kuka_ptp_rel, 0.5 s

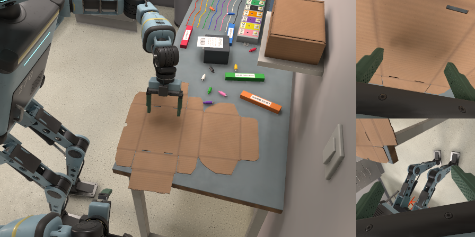R joints 73 63 -44 82 114 -94 7, 475 -376 886, -16 66 -74, 3 -74 -67, 110. L joints 108 29 -92 89 -87 64 -30, 544 61 856, 1 -37 -93, 100 5 0, 100. Torso joints 404. Base. Camera 752 -746 1760, -12 65 -75, 98 19 0

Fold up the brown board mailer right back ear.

R: PTP_REL {A1 16.03, A2 -18.76, A3 -17.77, A4 -12.93, A5 -9.47, A6 4.04, A7 12.27}
L: PTP_REL {A1 -0.07, A2 -0.02, A3 -0.04, A4 0.00, A5 -0.04, A6 -0.05, A7 0.02}
